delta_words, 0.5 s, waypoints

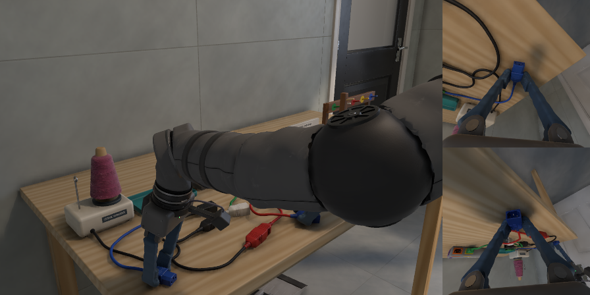R 186 438 787, -56 83 -5, 6 -1 -100, 25. L -128 439 586, -24 97 11, -41 0 -91, 24. Camera 1218, -1 32 95, 100 2 0

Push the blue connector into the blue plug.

R up 16 away 4 tipaway 0 close 25 L right 4 up 31 away 7 tipaway 5 tipleft 6 close 24
